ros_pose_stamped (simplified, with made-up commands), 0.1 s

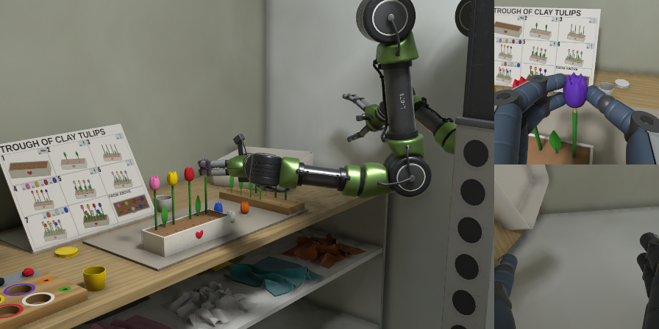R 571 -254 242, 99 -7 -12, 12 0 99, 126, tips 0 -75 146, 12 74 147, -12 74 147. L 493 428 194, 94 30 -13, 30 -95 -7, 18, tips 0 17 145, 12 -19 145, -12 -17 147. Base. Camera -872 1472 611, 73 -64 -23, -66 -75 0
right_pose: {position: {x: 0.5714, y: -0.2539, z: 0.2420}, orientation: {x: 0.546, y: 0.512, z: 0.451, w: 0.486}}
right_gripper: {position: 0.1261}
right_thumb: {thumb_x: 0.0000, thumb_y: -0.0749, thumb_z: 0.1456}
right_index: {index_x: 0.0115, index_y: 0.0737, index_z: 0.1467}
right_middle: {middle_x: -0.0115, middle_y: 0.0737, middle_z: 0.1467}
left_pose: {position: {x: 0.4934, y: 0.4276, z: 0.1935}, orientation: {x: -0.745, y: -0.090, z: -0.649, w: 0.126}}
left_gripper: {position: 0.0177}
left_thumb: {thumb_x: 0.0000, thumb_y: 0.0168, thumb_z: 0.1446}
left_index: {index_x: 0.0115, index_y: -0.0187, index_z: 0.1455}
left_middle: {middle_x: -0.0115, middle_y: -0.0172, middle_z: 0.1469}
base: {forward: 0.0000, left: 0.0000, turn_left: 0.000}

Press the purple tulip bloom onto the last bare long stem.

right_pose: {position: {x: 0.5719, y: -0.2536, z: 0.2423}, orientation: {x: 0.546, y: 0.512, z: 0.451, w: 0.486}}
right_thumb: {thumb_x: 0.0000, thumb_y: -0.0748, thumb_z: 0.1456}
right_index: {index_x: 0.0115, index_y: 0.0736, index_z: 0.1468}
right_middle: {middle_x: -0.0115, middle_y: 0.0736, middle_z: 0.1468}
left_pose: {position: {x: 0.4934, y: 0.4263, z: 0.2006}, orientation: {x: -0.745, y: -0.100, z: -0.650, w: 0.114}}
left_gripper: {position: 0.0028}
left_thumb: {thumb_x: 0.0000, thumb_y: -0.0102, thumb_z: 0.1316}
left_index: {index_x: 0.0115, index_y: 0.0043, index_z: 0.1355}
left_middle: {middle_x: -0.0115, middle_y: 0.0098, middle_z: 0.1349}
base: {forward: -0.0001, left: 0.0002, turn_left: 0.000}
